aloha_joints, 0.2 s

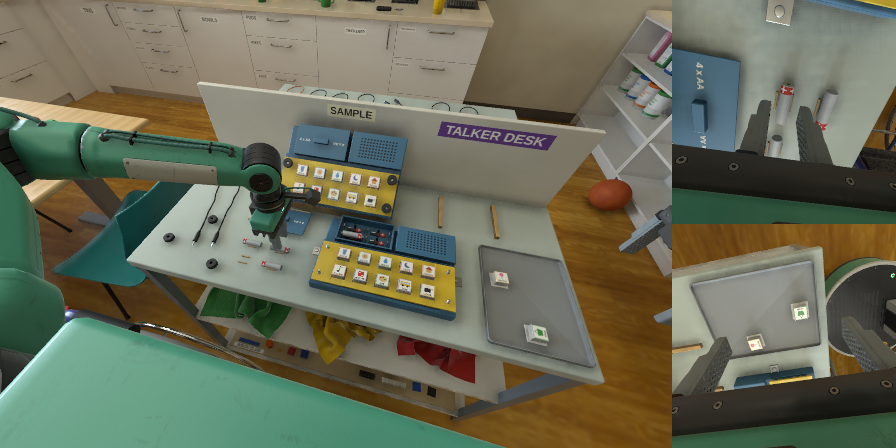R joints 100 76 -87 124 -81 99 -41, 440 -372 212, -1 0 -100, -100 0 1, 110. L joints 95 56 -109 121 84 -75 -24, 479 253 50, 0 0 -100, -100 -1 0, 26. Torso joints 581. Base. Camera 129 20 569, 63 17 -76, 26 -97 0
[1.649, 0.978, -1.903, 2.116, 1.465, -1.316, -0.420, 0.24, 1.743, 1.332, -1.522, 2.169, -1.409, 1.725, -0.724, 1.00, 0.581, 0.000, 0.000, 0.000]

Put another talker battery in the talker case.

[1.644, 0.993, -1.908, 2.119, 1.456, -1.314, -0.430, 0.24, 1.743, 1.332, -1.523, 2.168, -1.410, 1.725, -0.724, 1.00, 0.581, 0.000, 0.000, 0.000]
